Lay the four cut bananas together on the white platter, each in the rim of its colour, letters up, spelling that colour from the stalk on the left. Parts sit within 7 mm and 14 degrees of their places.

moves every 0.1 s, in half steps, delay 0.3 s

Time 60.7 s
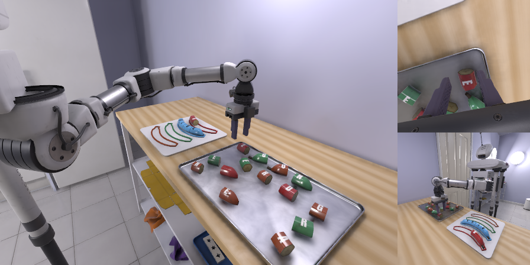C526 R535579405500600500587500548044e446531420

hold
R499518501
R501538501500498500500
R501546501
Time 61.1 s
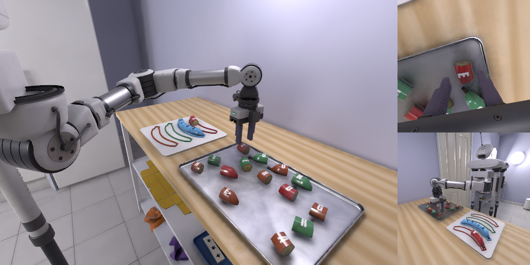C526 R536580403500600500587500549044e447531420

R501542501500500500488
R499526501
R500512500
hold
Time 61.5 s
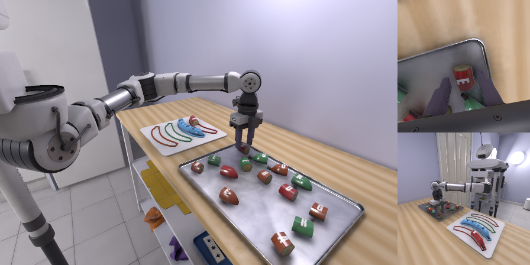C526 R536588403500600500587500550044e447535420

hold
hold
R500488500
R500472500
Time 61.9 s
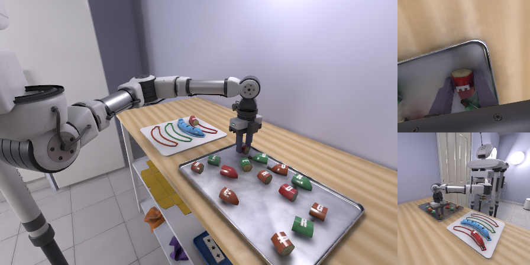C526 R536590403500600500587500550032e447536420

R499454504
R495448509
R481454524500498500500
R468464544
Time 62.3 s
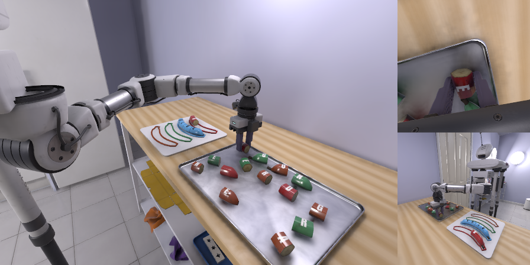C526 R536586403500600500587500550032e447533420

R453472563500498500500
R445476575500498500500
R440486581500496500500e440504516
R439496582
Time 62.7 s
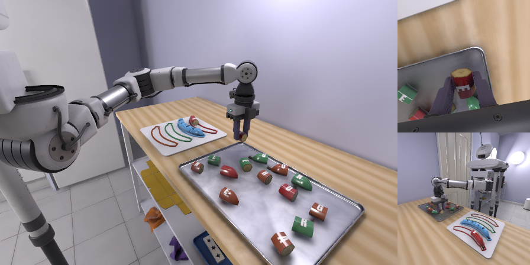C526 R531577410500600500586500551032e440529422

R437502584499496501500
R439500585
R439500585501496501500
R439500582
